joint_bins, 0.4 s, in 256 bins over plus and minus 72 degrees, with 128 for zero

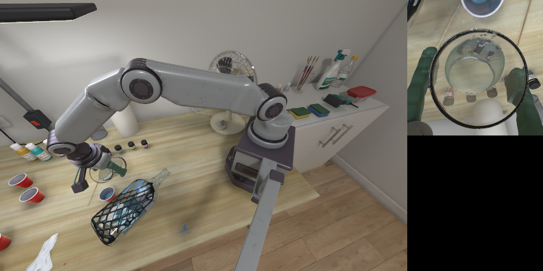R joints -40 69 57 161 -53 123, 465 318 106, 20 -16 -97, 94 32 15, 87. Camera 38 388 548, 32 -62 -71, -89 -46 0

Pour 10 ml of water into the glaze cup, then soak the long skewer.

126 126 144 113 153 164 140
